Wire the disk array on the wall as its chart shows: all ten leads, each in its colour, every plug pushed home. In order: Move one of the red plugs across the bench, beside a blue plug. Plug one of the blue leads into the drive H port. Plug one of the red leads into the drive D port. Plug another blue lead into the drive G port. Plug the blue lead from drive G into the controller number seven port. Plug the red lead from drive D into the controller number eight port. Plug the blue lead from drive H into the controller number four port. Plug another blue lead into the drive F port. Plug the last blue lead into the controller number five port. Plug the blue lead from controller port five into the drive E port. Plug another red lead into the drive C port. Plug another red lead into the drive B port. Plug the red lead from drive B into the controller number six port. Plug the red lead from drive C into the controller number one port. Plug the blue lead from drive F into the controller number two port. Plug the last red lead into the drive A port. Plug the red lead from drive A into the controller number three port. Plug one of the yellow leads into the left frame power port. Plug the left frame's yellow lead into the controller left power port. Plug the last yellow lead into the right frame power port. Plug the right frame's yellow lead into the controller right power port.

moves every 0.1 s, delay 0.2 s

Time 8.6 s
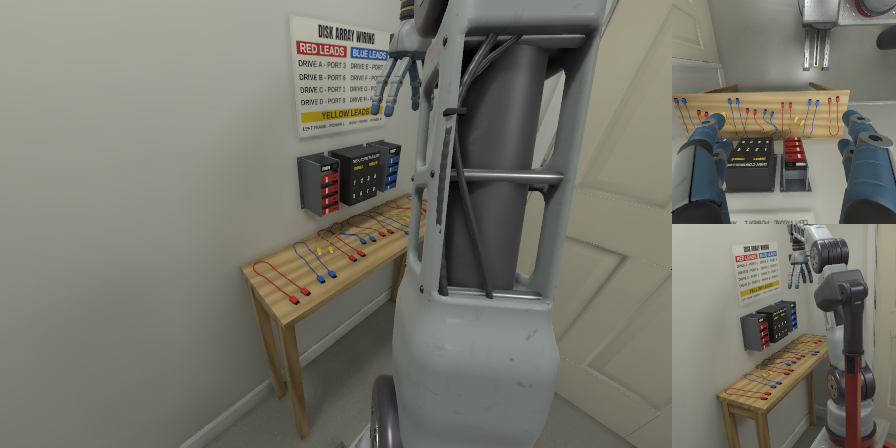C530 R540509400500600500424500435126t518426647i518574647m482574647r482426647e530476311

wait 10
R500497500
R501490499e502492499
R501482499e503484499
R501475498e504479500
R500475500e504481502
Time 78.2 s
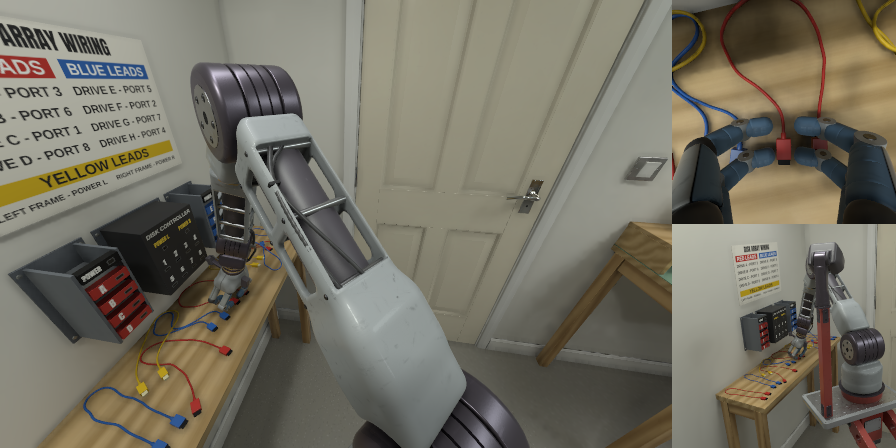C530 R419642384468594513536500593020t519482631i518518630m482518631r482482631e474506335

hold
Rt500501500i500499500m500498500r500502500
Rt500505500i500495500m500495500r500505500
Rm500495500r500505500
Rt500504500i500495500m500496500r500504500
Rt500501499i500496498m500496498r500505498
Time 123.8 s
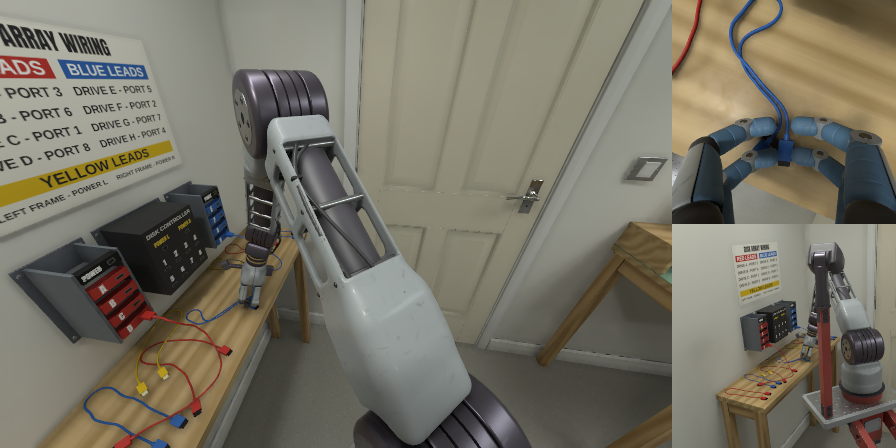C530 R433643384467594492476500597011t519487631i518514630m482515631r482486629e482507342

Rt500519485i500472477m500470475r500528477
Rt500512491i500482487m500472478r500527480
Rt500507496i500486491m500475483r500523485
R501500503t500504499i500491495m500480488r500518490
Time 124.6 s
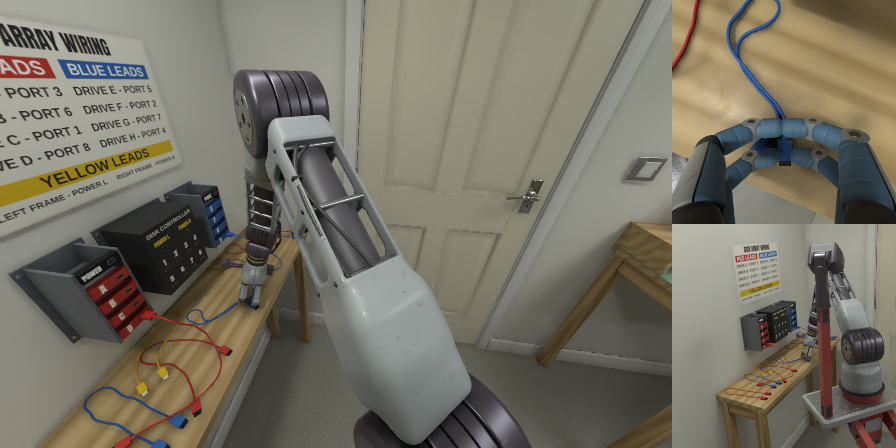C530 R433642385469595492476501597000t519491629i518507628m482514631r482486630e483507342

R505506515504500487500m500497499r500503500
R502506509503500489500r500503499
R501505504502500493500t500501500i500499500m500497498r500504499
Rm500496498
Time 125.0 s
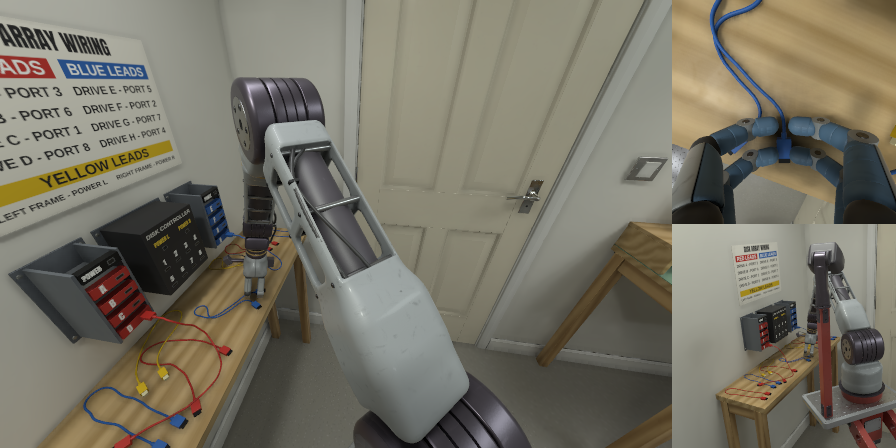C530 R436643392484599496476500597010t519487630i518513630m482513632r482486632e479510343

Rr500505499
hold
Rr500506498
Rm500496498
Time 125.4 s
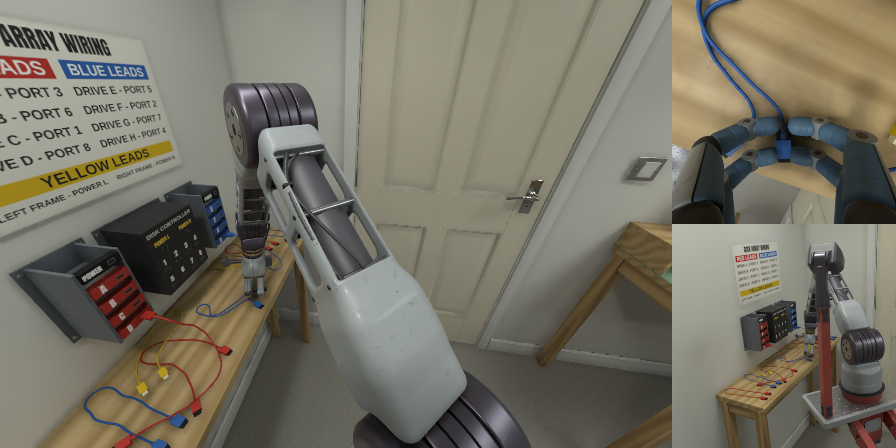C530 R437644393489599497476500597008t519488630i518512630m482513631r482486631e479510343

Rr500507498
hold
Rm500495498
Rr500508498
R500500500500500500500
Rr500509498
Rm500494497r500509497
hold
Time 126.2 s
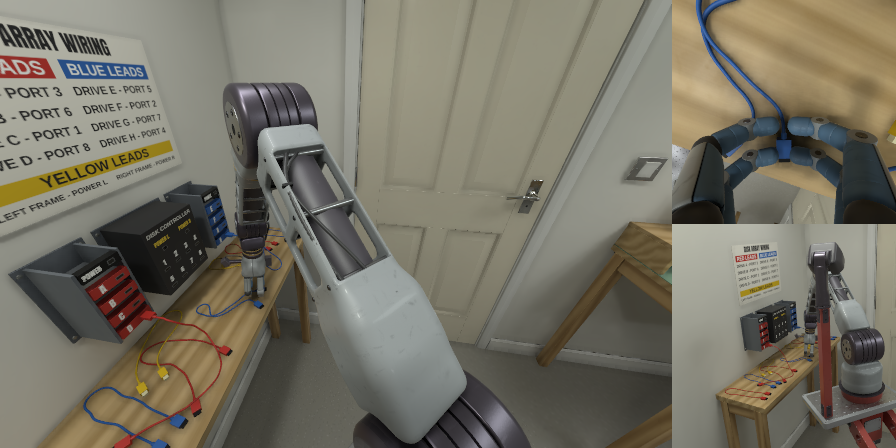C530 R437643393489599497476500597008t519488630i518512630m482514632r482487632e478510343

R500500500500500500500
Rm500493496r500509496
Rm500492496
Rr500509495
Rt500499500i500501501r500508495
R500501500t500496500i500504500m500495496r500504495
R500503500t500494500i500506500m500498496r500502495
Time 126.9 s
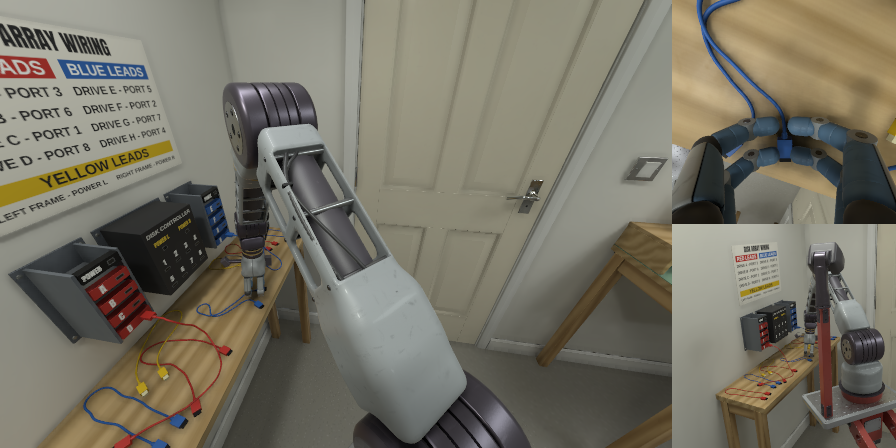C530 R437643393489599497476500597008t519488630i518512630m482514632r482487632e478510343

R500503499m500499496r500501496
Rr500500497
R499501499501500498500m500500498
R498501500501500494500m500501499r500499499
